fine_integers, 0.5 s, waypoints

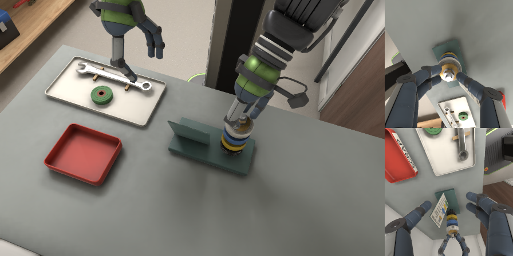R 511 -296 183, 12 26 -96, -91 42 0, 66, tips 0 -42 145, 12 41 147, -12 41 147. L 614 -82 164, -1 0 -100, 77 -64 0, 27, tips 0 23 145, 12 -22 147, -12 -21 147. Base. Camera 922 -187 596, -53 1 -85, -7 100 5
51139,-29619,18325,-15483,24325,2312,6554,0,-4211,14539,1151,4053,14667,-1152,4053,14667,61400,-8152,16398,-28439,-13296,72,2715,0,2281,14504,1152,-2171,14654,-1151,-2117,14658,0,0,0

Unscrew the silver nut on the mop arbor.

51143,-29612,18329,-15484,24329,2309,6556,0,-4237,14540,1151,4056,14638,-1152,4056,14638,61279,-8148,16378,-30866,5971,19,2728,0,2245,14498,1151,-2214,14648,-1151,-2093,14652,3,11,2
